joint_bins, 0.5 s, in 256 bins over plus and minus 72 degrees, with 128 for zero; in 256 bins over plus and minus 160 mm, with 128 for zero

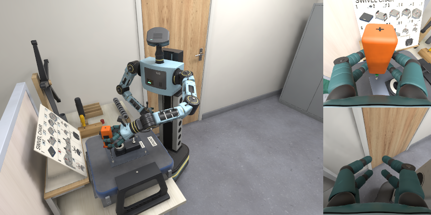R joints 4 40 -87 104 -122 104 142, -61 -221 654, -80 -41 -43, -46 89 0, 21, tips 18 -19 131, 19 18 131, -19 18 131, -19 -18 131. L joints 75 37 -65 61 113 -42 45, 726 147 1028, 59 -70 -40, -76 -65 1, 35, tips 18 28 130, 19 -24 129, -19 -25 129, -19 27 131. Torso joints 646. Base. Camera 1149 760 1635, -70 -48 -52, -56 83 -2

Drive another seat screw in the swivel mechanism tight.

128 128 128 128 128 128 128 48 128 128 128 128 128 128 128 128 128 128 128 128 126 128 129 128 128 129 126 46 128 128 128 128 128 128 128 128 128 128 128 128 128 128 128 128
